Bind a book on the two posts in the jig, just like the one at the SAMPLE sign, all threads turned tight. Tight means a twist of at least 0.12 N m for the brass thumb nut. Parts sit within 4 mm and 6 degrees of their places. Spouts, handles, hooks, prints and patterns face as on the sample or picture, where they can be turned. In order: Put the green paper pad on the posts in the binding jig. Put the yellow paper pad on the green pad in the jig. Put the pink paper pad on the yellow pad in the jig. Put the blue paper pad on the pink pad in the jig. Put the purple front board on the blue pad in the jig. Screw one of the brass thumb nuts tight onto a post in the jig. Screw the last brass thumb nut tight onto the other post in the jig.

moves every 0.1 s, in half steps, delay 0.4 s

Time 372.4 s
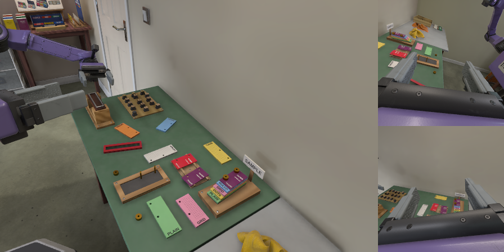C536 R445553352567507574574480436094e385605253 L413609474548511413415484450094e312574495

hold
B503500496
B511500485
B523499468
R507504500 L507504500 B534499452
L513504499 B543498441
R508504498 B549497432
R502500497 B553496425
L500500496 B554496424
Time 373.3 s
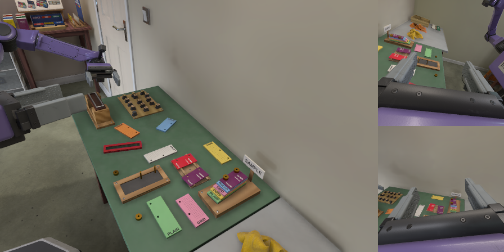C536 R448553347571507570570479431094e384605252 L423608470543511411412485455094e320574497

B553496428
B549497433
B543497442
L496498502 B534498454
B524499468
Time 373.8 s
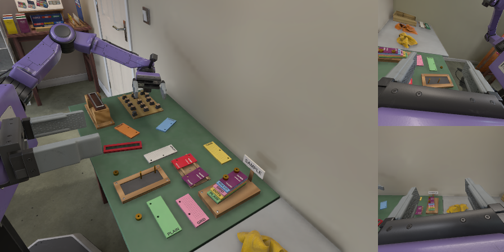C536 R465553322586507550550480416094e377605247 L471609448519511402403484479094e376574500

R493498503 L493496503 B512499485
R494496506 L491496506
hold
hold
L501500498
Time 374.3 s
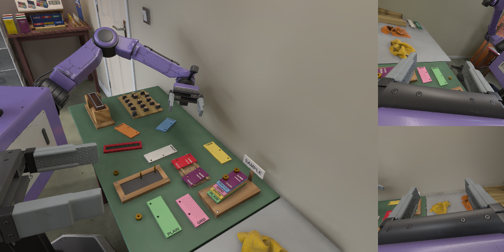C536 R472554304594507535535480409094e372605245 L500609427502511401401484496094e419574493

hold
hold
hold
hold
L501500498
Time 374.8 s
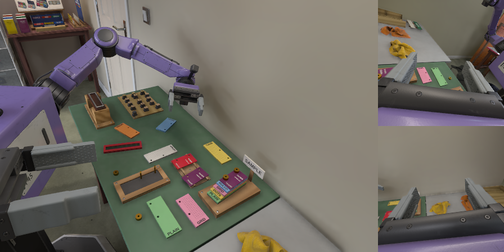C536 R472553304594507534535480409094e372605244 L500609427502511401401484496094e420574493

L506500494501498503500
L515498488499494506500
L523496482497488512500
L533494474497484517500e509502494
L542494467495480523500e511504493
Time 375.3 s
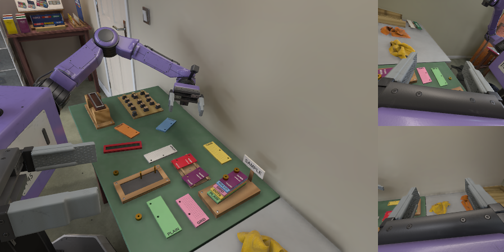C536 R472553304594507534535480409094e372605244 L500609427502511401401484496094e420574493

L550496461495476527500e514506492
L559498454493472533500e519504488
L565500449491468537500e521504485
L571504447491464541500e523504482
L573508444487460546500e524504480
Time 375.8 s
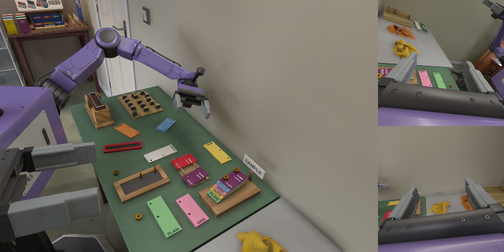C536 R472553304594507534535480408094e372605244 L507607421512509401405472486094e422574492

L575516443487456551500e525506478
L574522442487452555500e528510478
L570530445485450559500e529512476
L564540446482448562500e531512472
L555550450480448566500e532516471
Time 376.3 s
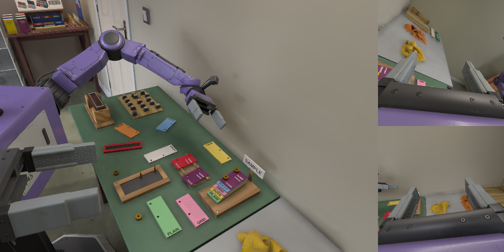C536 R472553304594507534535480408094e372605244 L522608410534509406425443467094e428575488

L542560451481446568500e532518471
L531566454483444569500
L516574456483442569500e532522468
L498578458484440570500e532528468
L481584462484440570500e530534471
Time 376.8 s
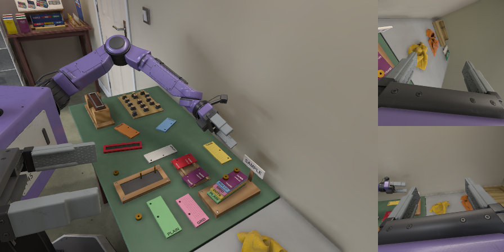C536 R472553304594507534535480408094e372605244 L537617397560521423475413457094e435578482

L465584466486440571500e527528468
L446584469487442570500e527526465
L431578471491442567500e526530467
L417572474494444567500e523530467
L406566477497446564500e522528464
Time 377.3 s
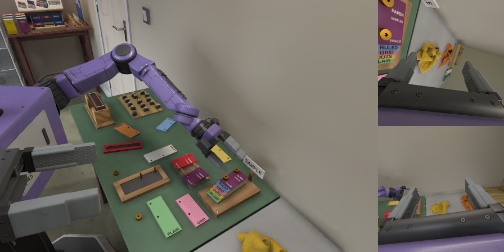C536 R472553304594507534535480408094e372605244 L538634388570549449541413473094e442583474

L398558481500448561500e519530469
L393548483503450559500e517526468
L391538486506454555500e515528472
L394528488508458552500e514524471
L398518490509462546500e511528479
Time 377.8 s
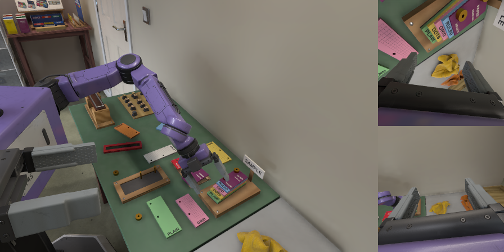C536 R472553304594507534535480409094e372605244 L521651381553580473584446507094e447590467

L405510493510466541500e510522476
L413506495510470537500e508518479
L424502497509476531500e507518481
L436498497507480526500e505516489
L449496499506486520500e504512490
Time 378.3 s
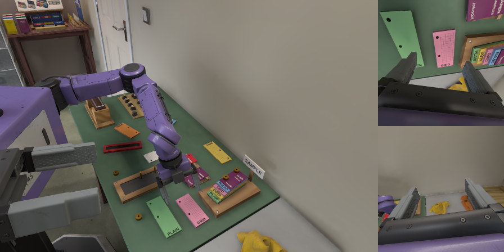C536 R472553304594507534535480409094e372605244 L497658378524597490591481537094e451596461

L463496498505490515500e503508492
L478498501504494509500
hold
L497500501501498503500
hold
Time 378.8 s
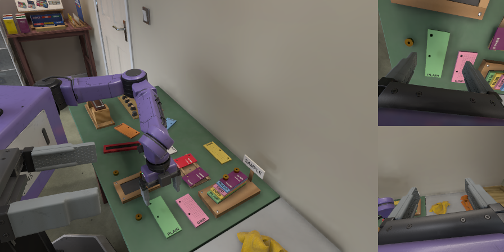C536 R472553304594507534535480409094e372604244 L481657377503600499586498551094e452600458

hold
L500510500500500500476
L500522500
L498542499
L498556499
L498562499
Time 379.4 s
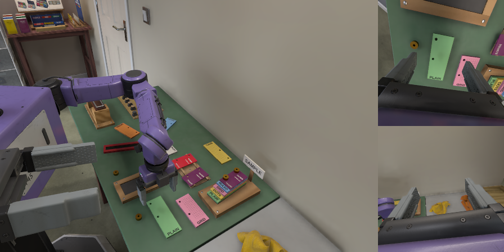C536 R472553304594507534535480408094e372605244 L479657377500600500585500553094e452600457

L500560500
L500548500
L500536500
L500524500
L500514500
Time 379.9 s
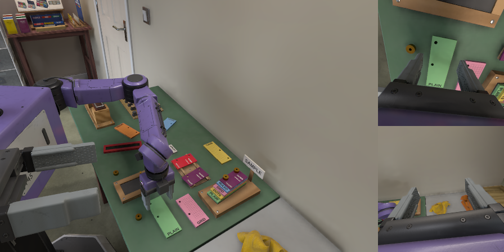C536 R472553304594507534535480408094e372605244 L479667377500600500585500553070e452605457

hold
L500502500
hold
L499500502500500500481
hold
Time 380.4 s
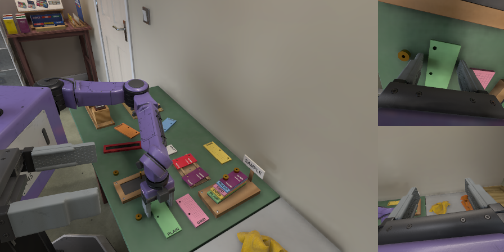C536 R472553304594507534535480409094e372605244 L479675377500600500585500553070e452609456

hold
L500500500
L500496500
L500490500
L499480502500504500500
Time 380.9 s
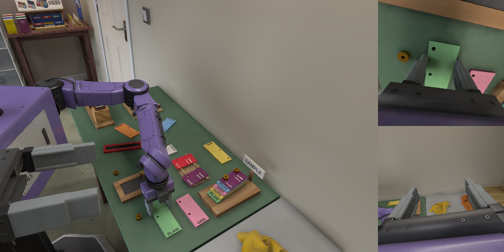C536 R472553304594507534535480409094e372605244 L479675377500600500585500553053e452610456

L498472503500508500500
L496466510500516500500
L494464517500524500500
L492468524500532500500
L490474527500538500500
L489480529502542501500
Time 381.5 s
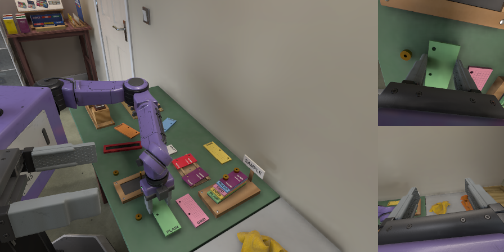C536 R472553304594507534535480409094e372605244 L479671377500600500586500551053e452608457

L490482531502544501500
L488484530500546500500
L488484530500546500500
L488484530500546500500
L490484531500544500500
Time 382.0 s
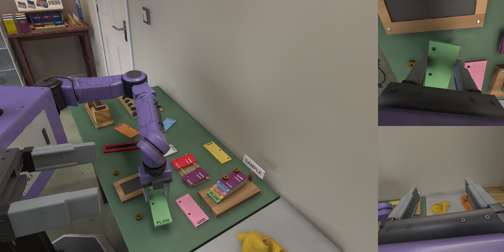C536 R472553304594507534535480409094e372605244 L477665383500600500597500525053e451603462

L490486531500544500500
L490488531500544500500
L488488530502544501500
L488490530502544501500
L488492530500546500500
